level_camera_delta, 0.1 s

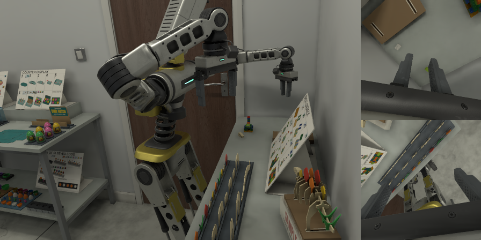R 85 233 806, 0 100 0, -80 0 -60, 110. L 501 439 1453, 0 100 0, -39 0 92, 29. Base. Camera 651, -3 34 94, 100 10 0

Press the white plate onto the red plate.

R499500501500500500500 L499499501 B531500528
